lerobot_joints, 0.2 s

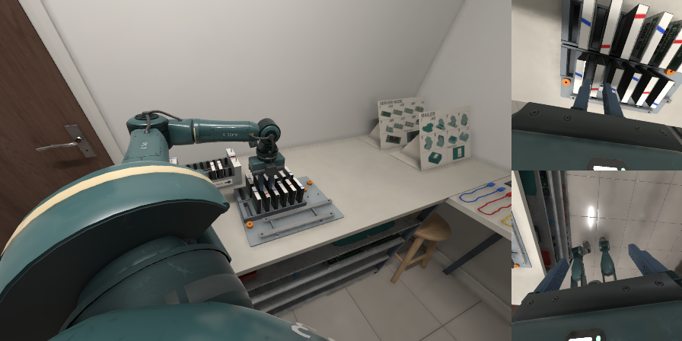R joints 114 37 -91 107 -67 97 -108, 398 -124 313, 0 0 -100, 0 -100 0, 110. L joints 86 84 -91 108 -92 85 98, 384 427 131, 0 0 -100, 95 -30 0, 23. Torso joints 394. Base. Head 54 36. Camera 81 71 538, 48 65 -59, 81 -59 0
{"right_j1.pos": 114.3, "right_j2.pos": 37.0, "right_j3.pos": -90.8, "right_j4.pos": 107.4, "right_j5.pos": -67.3, "right_j6.pos": 97.2, "right_j7.pos": -108.3, "right_grip.pos": 100, "left_j1.pos": 85.8, "left_j2.pos": 83.6, "left_j3.pos": -91.0, "left_j4.pos": 108.5, "left_j5.pos": -92.2, "left_j6.pos": 85.2, "left_j7.pos": 97.6, "left_grip.pos": 21, "t1.pos": 393.9, "forward.pos": 0.0, "left.pos": 0.0, "turn_left.pos": 0.0, "pan.pos": 53.9, "tilt.pos": 36.0}

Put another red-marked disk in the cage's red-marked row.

{"right_j1.pos": 114.3, "right_j2.pos": 37.0, "right_j3.pos": -90.8, "right_j4.pos": 107.3, "right_j5.pos": -67.3, "right_j6.pos": 97.2, "right_j7.pos": -108.3, "right_grip.pos": 100, "left_j1.pos": 85.0, "left_j2.pos": 83.5, "left_j3.pos": -91.4, "left_j4.pos": 108.3, "left_j5.pos": -92.6, "left_j6.pos": 84.1, "left_j7.pos": 97.6, "left_grip.pos": 21, "t1.pos": 393.9, "forward.pos": 0.0, "left.pos": -0.1, "turn_left.pos": 0.0, "pan.pos": 53.8, "tilt.pos": 36.0}
